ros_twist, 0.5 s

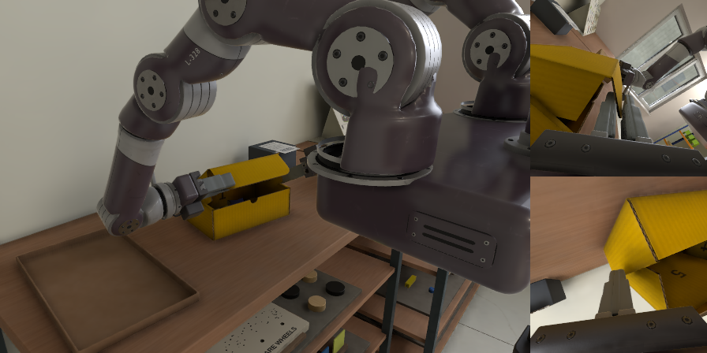R 505 -141 80, 80 39 -45, -32 92 23, 0. L 464 77 132, -4 -100 1, -76 3 65, 14. Base. Camera -161 549 428, 69 -64 -34, -68 -73 0

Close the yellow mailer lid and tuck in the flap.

right_twist: {linear: {x: 0.000, y: 0.001, z: 0.000}, angular: {x: 0.00, y: 0.00, z: 0.00}}
right_gripper: {position: 0.000}
left_twist: {linear: {x: 0.051, y: 0.045, z: 0.061}, angular: {x: 0.21, y: -0.44, z: -0.11}}
left_gripper: {position: 0.058}
cmd_vel: {linear: {x: 0.000, y: 0.000}, angular: {z: 0.000}}
